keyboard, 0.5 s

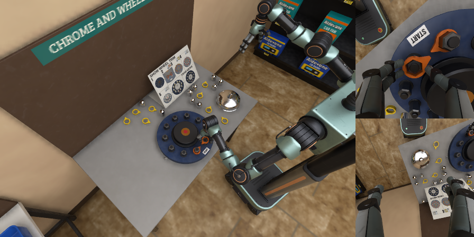R 434 788 955, 0 100 0, -83 0 -56, 126, tips 0 -75 146, 12 74 147, -12 74 147. L 187 1210 539, 0 100 0, -99 0 -16, 42, tips 0 29 145, 12 -30 146, -12 -29 146. Base. Camera 1292, 0 87 50, 100 0 0

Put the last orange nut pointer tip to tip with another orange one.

L> f26 x15 thumb 0 8 3 index 0 -7 2 middle 0 -7 2
